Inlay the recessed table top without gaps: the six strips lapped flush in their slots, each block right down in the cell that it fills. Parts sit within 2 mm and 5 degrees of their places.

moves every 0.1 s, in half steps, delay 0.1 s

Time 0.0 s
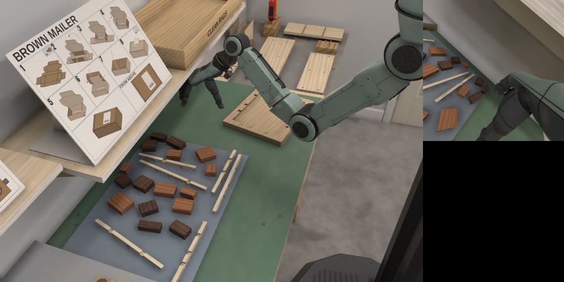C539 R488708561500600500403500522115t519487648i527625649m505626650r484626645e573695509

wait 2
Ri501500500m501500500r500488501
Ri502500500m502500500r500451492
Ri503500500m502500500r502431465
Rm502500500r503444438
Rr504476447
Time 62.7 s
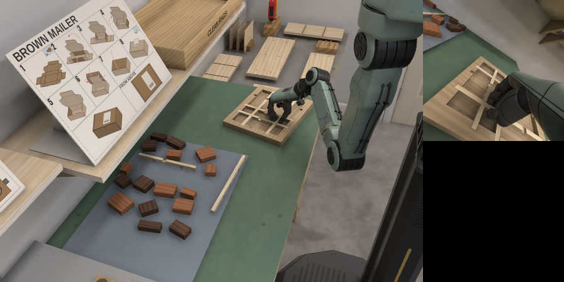C539 R564750590497600502420496560006t519544649i531568650m508570650r487551567e601714491

Rt501500500i500501500m501500500
Rt500499500m500501500
hold
Rt500500499i500501500m499501500
Rt500499500m500501500
Rt500495500i500505500m500505500r500499501
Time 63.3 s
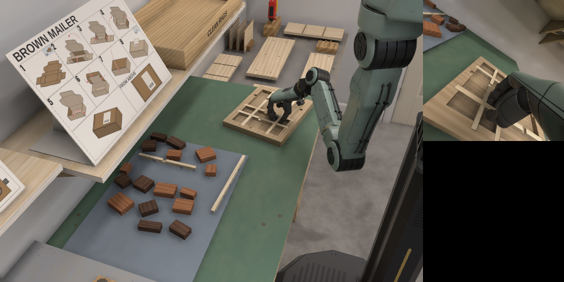C539 R564750590497600502420496560011t519541649i531571650m508572650r487551567e601714491

Rr500498506
Rt501497500i500503500m500502500r500498509
Rt501500500m500499500r500498508
R500492500r500499506
R500480500
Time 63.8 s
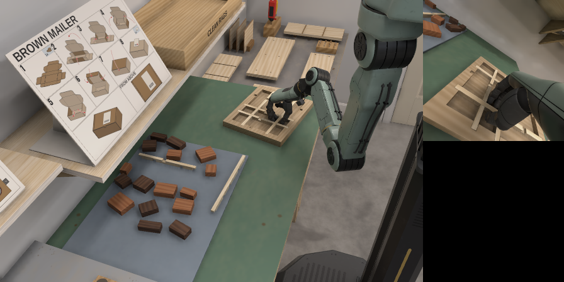C539 R564750590497600502420496560019t520537649i531575650m508575650r487548577e601714491

R495468496t500497500i500503500m500503500
R487460492500504500500t500493500i500507500m500507500r500500501
R467466482499512498500t500493500i500507500m500508500
R445482468497520500500t500495500
R427494457500524500500
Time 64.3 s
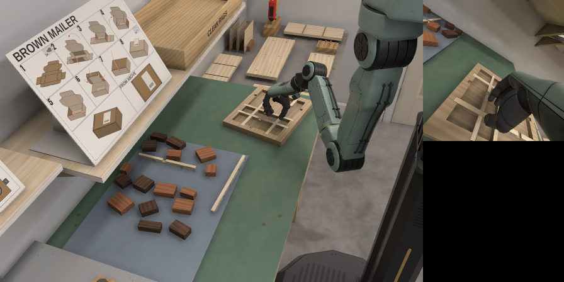C539 R559742587498600502424497565032t519531649i531582650m508582650r487548579e601714491

R416498452500528500500
R416498452500528500500
R417500454500528500500
R420500454498528501500
R420500454500528503500
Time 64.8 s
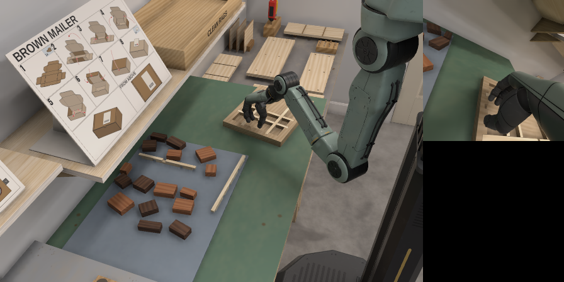C539 R537742574499600502444498583034t519530649i531583650m508583650r487548579e600715482

R420500454500526500500
R416500452500528500500
R413500452498530501500
R412500450498530501500
R408500448498530501500
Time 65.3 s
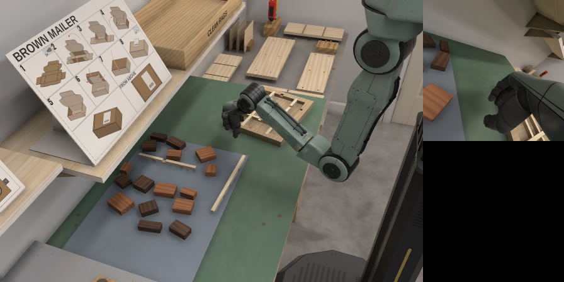C539 R514742561500600502469498595034t519529649i531583650m508583650r487548579e594714484

R408500448498530501500
R408500448497532500500
R408500448497532500500
R408498448498530501500
R408498448498530501500
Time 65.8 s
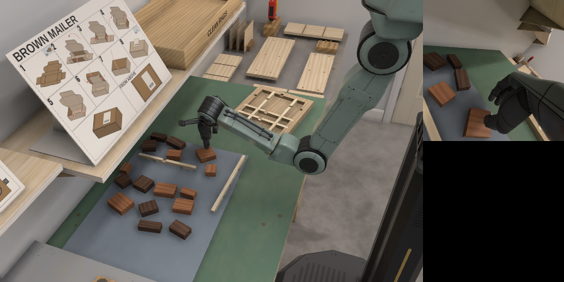C539 R488742547500600501499499600034t519529649i531583650m508583650r487548579e573710488

R408498448497532500500
R412498450497530500500
R417500454498528501500
R429502460498524501500
R444502467498518501500
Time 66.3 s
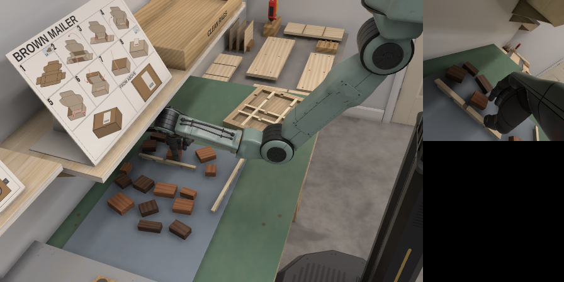C539 R464742533501600501527499596034t519529649i531583650m508583650r487548579e546697487

R461506477498512501500
R475510486498508501500
R488508494
hold
R500500500
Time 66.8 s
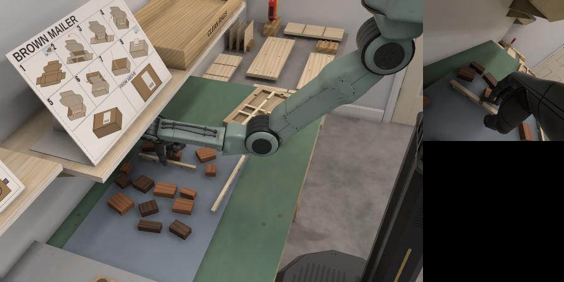C539 R456744529500600500536500593034t519529649i531583650m508583650r487548579e534688486

hold
hold
R501508502
R501518502
R500520500
R498516501
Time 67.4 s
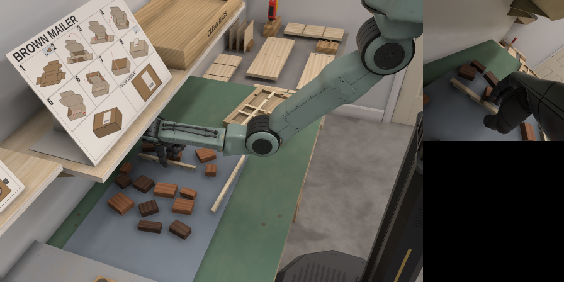C539 R456746529500600500536500593034t519529649i531583650m508583650r487548579e534688486

R503508510
R509502523
R513500528
R513500528t500503500i500497500m500499500
R506500515t500506500i500494500m500496500
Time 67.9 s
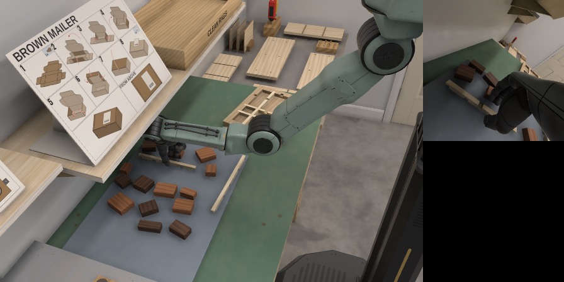C539 R458748534500600500536500593034t519530649i531582650m508583650r487548579e536689488

R501500502t500506500i500494500m500495500
R497502492t500504500m500495500
R497502492i500498500m500499500
R497500492t500505499i499497499m500498499r500500499
R497500492t500501500i500500499m500498500r500501500
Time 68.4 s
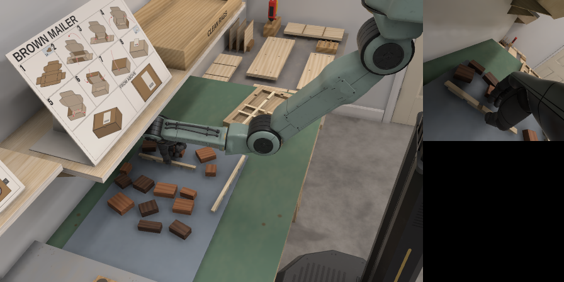C539 R458748534500600500536500593021t520536649i531576650m508578650r487548579e536689488

R498510494i500501500r500500501
R499520498r500500501
R500518500t500499500
hold
hold
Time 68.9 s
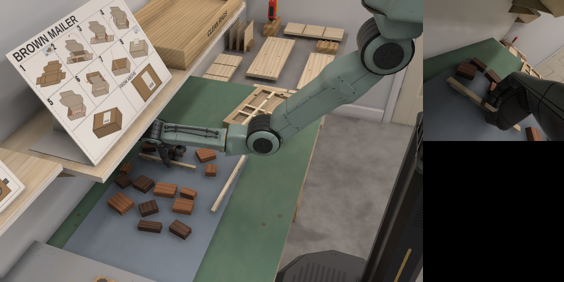C539 R458751533500600500536500593019t520537649i531576650m508576650r487548580e535689488

Rt500501500i500498500m501499500
Rt500505500i500495500m500496500
Rt500505500i500494500m500495500
Rt500505500i500494500m500495500
Rt500505500i500494500m500495500
Rt500500499i500499500m500495500
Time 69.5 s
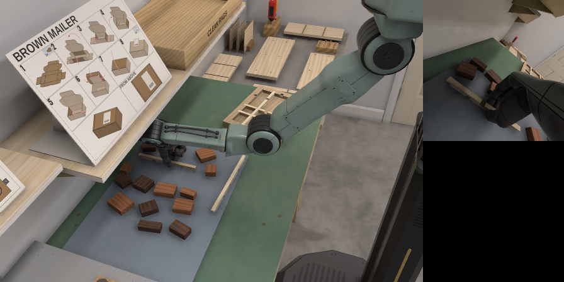C539 R458751533500600500536500593009t520541649i531570651m508570650r487548580e535689488

Rt500507497i499496498m500497498r500500499
Rt502517494i498492496m500495496r500500497
Rt502525491i498489495m499492495r500500496
Rt503523492i498489496r500500496
Rr500500496
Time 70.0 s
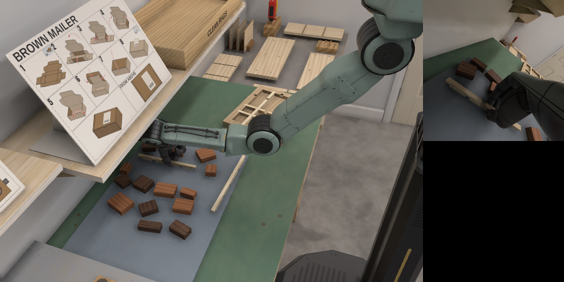C539 R458751533500600500536500593006t519543648i531568650m508569649r487548576e535689488

Rr500500497
Rm500490496r500500497
Rr500501497
R500490500
R500478500r500501497
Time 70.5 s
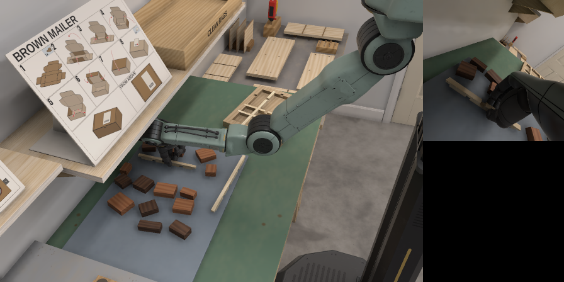C539 R458751533500600500536500593006t519543648i531569650m509569649r487549571e535689488

R505466504500502500500
R513458508
R531466522500502500500r500502499
R551484540
R569496554500504500500
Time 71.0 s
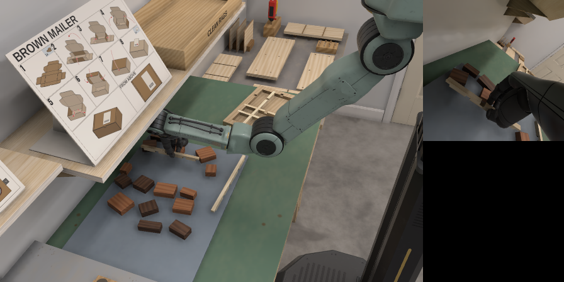C539 R463742536500600500537500593006t520543648i531569650m509569649r487551568e538691489

R578500560502506499500
R580500563502506499500
R580500563502506499500
R580500563
R583500563502504499500
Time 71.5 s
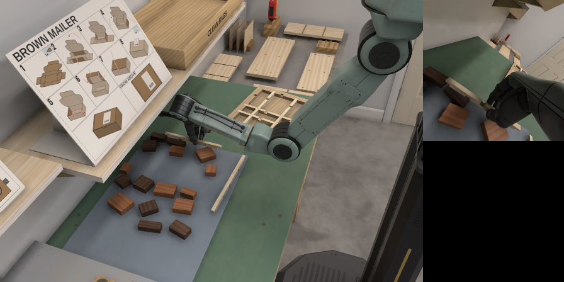C539 R482742551500600500541500591006t520543648i531569650m509569649r487552568e553701494

R583500563502506499500
R581500565502506499500
R580500563502506499500
R582500562502506499500
R582500562
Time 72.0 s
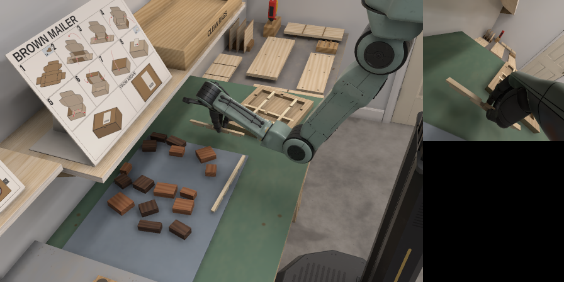C539 R507742570500600501546500589006t520543648i531569650m509569650r487552568e567706497

R583500563503504498500
R580500563504506499500
R580500563502506499500
R580500563502506499500
R582500562502506499500
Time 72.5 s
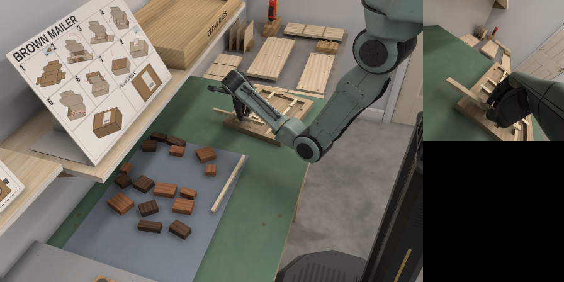C539 R530742588500600501549499587006t520543648i531569650m509569650r487552568e577709500

R582500562502506499500
R582500562
R583500563504504499500
R580500563504506499500
R576500561502506499500
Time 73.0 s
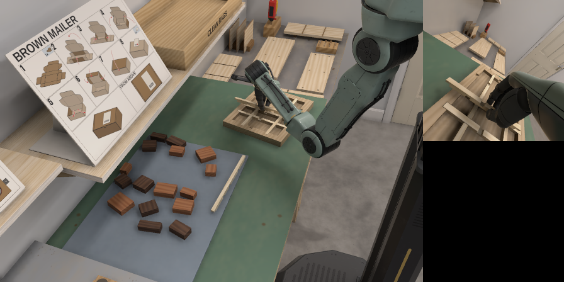C539 R553742605500600503553498585006t520543648i531569650m509569650r487552568e584709505

R573500556502504499500
R561502547502504499500
R547508538502504499500t504521493m498489495
R533512525
R519516513
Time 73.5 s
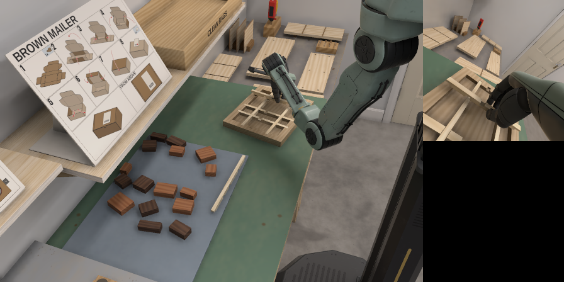C539 R570744619501600502557498582006t520543648i531569650m508569649r487552568e587707512

R506510505
R501504502
hold
hold
R500502500503498500500
R497504500504494499500
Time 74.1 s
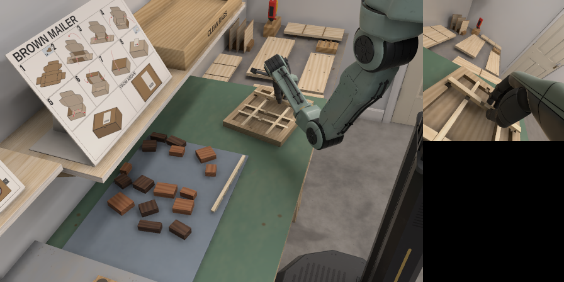C539 R571745620501600503557497582006t520543648i531569650m507569649r487552568e588707512

R499506498
R500510497500498500500
R502510496
R504506495
R502506496
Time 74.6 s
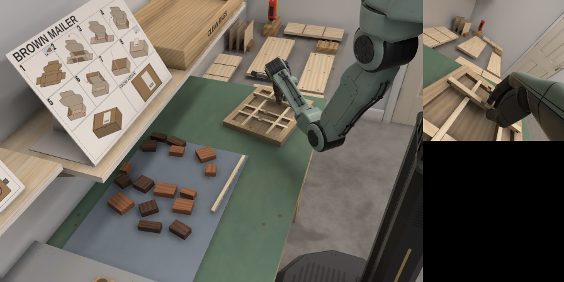C539 R571748619501600504554495584006t520543648i531569650m507569649r487552568e589708510

R500508497
R500506500t502521492m500490495
R502502503
R504502505
R504502505
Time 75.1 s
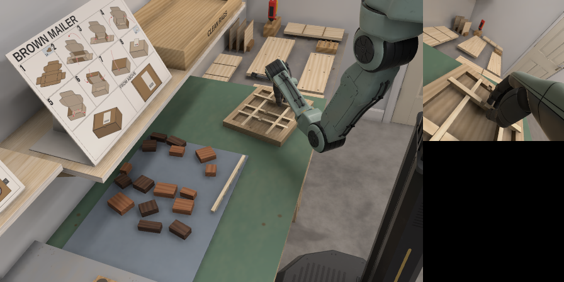C539 R571749619501600505554495584006t520543648i531569650m508568649r487552568e589708510

R501500504
R498502504
R497502502
R496502498
R495502496
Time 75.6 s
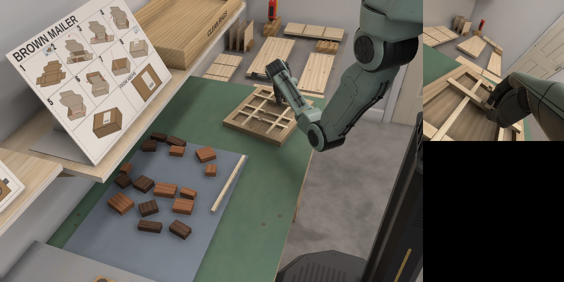C539 R572749620501600505554495584006t520543648i531568650m508568649r487552568e589708511

R496504495
hold
R502502499
R503502500
R502504503
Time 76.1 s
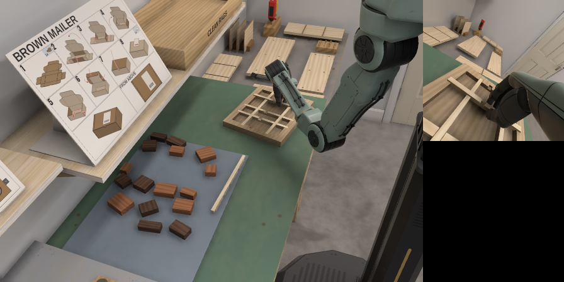C539 R571749620501600505554495584006t520543648i531569650m508569649r487552568e589708510

R501502502
R500502500
hold
hold
hold
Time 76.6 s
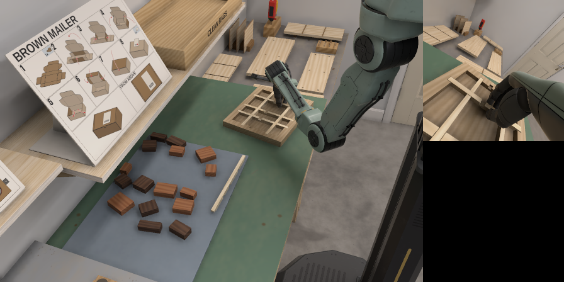C539 R572750620501600505554495584006t520543648i531569650m508568649r487552568e589708510

Rt501511497i499494498m499495498
Rt500499500i500499500m500499500
Ri500501500m500501500
hold
Rt500500499i500501500m500501500
Ri500501500m500501500
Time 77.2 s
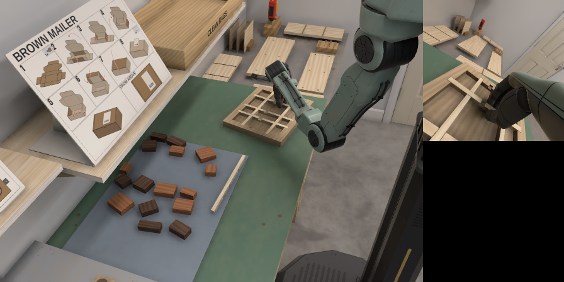C539 R572750620501600505554495584010t520541649i531570650m508570649r487552568e589708510

Rt500497500i500504500m500504500
Rt500497500
Rm500502500r500499501
Rm500501500r500498506
R499494498r500497508
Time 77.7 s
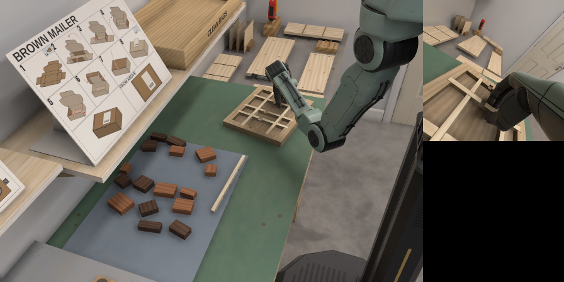C539 R572750620501600505554495584017t520538648i531574650m508574650r487551569e589708510

R499482498r500498508
R496468495500498500500t500499501i500501500m500502501r500499505
R495460489500494500500r500500503
R486466473500488500500m500501500r500500502
R475480452497480500500
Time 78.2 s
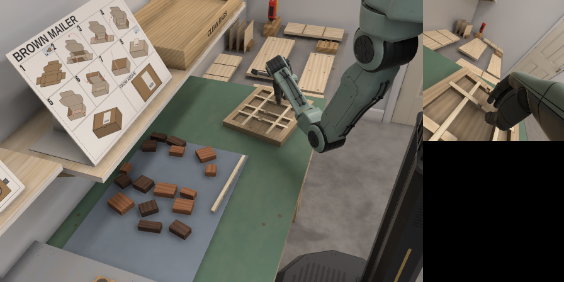C539 R570743618501600505551495586019t519537649i531575650m508576650r487548579e589709510

R466492436497472500500
R462496431500470500500
R468500435500472500500
R472502444498474501500
R478502459498480501500
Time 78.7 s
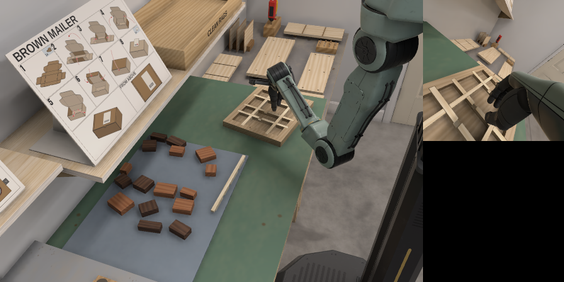C539 R561741601500600505528495596019t519537649i531575650m508576650r487548580e593713496

R484500472498488501500
R491500484498494501500
R495500494498496501500
hold
hold
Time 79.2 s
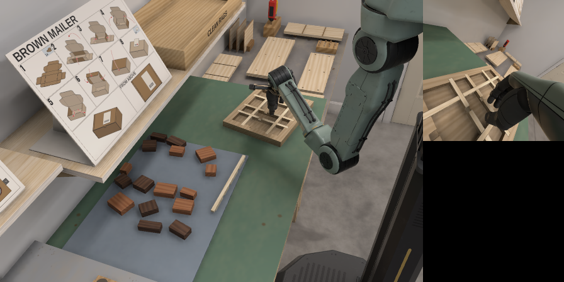C539 R558741595499600504519496598019t519537649i531575650m508576650r487548580e595714491

hold
hold
Re496514505
R500498500e494526509
R500498500e494530512
Re492530513
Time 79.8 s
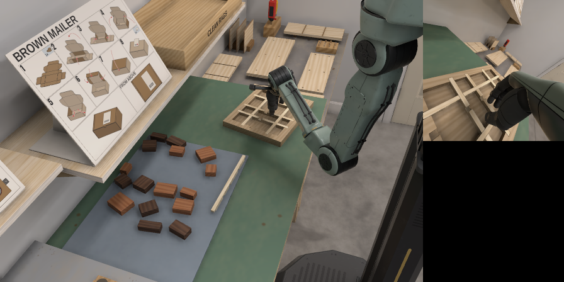C539 R558741595499600504519496598019t519537649i531575650m508576650r487548580e595717492

Re492530513
R500500500e492528513
Re494524512
hold
R500500500
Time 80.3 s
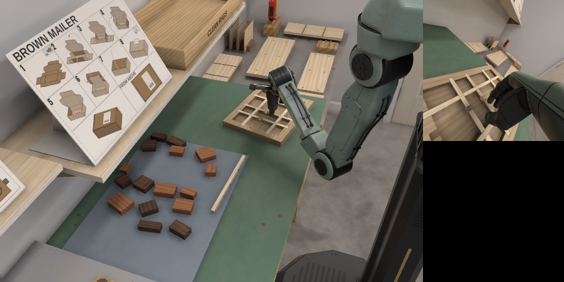C539 R558741595499600504519496598019t519537649i531575650m508576650r487548580e593724495

hold
hold
hold
R494500492499496498500
R488500479499490498500
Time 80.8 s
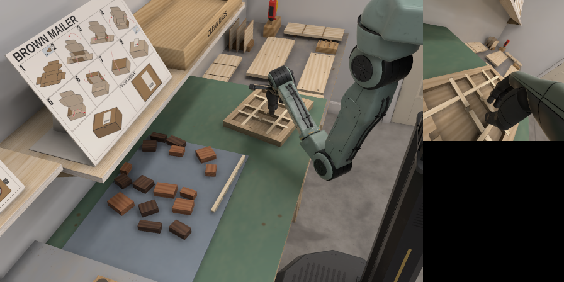C539 R558741595499600504519496598019t519537649i531575650m508576650r487548580e593725495

R481500467500486500500
R478502456500482500500
R473502446497476500500
R466500436497470500500
R462500427498466501500
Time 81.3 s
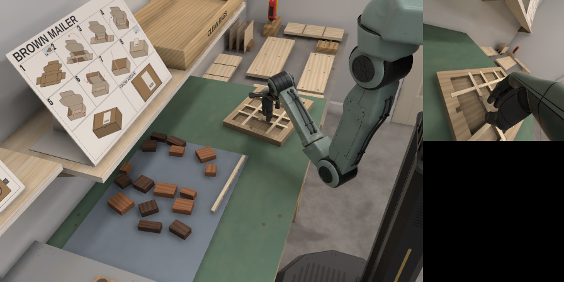C539 R552741584500600503501497600019t519537649i531575650m508576650r487548580e595726488

R457500420498464501500
R456500416498464501500
R455500414497462500500
R455502417497462500500
R455502417498462501500
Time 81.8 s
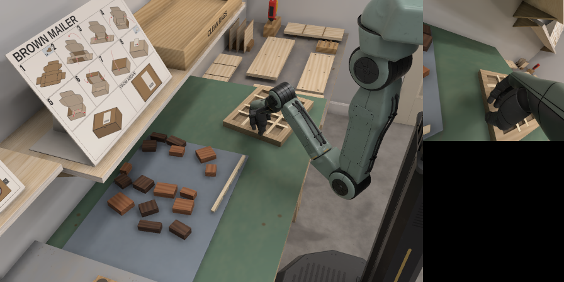C539 R540741561500600502467498594019t520537649i531575650m508576650r487548580e602727477

R455500417498462501500
R455500414497462500500
R453500415497462500500
R455500417497462500500
R455500417496462501500
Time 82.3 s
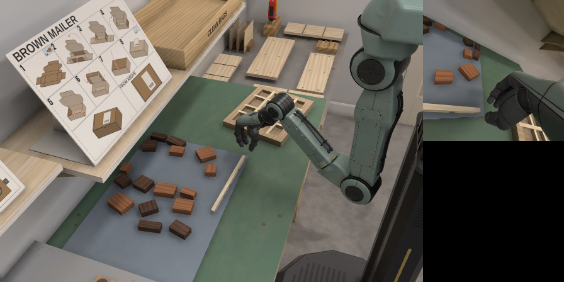C539 R527741538500600502436499577019t520537649i531575650m508576650r487548580e609726471

R455502417497464502500
R457502420498464501500
R461500425497466500500
R466502436497472500500
R471506449498478501500
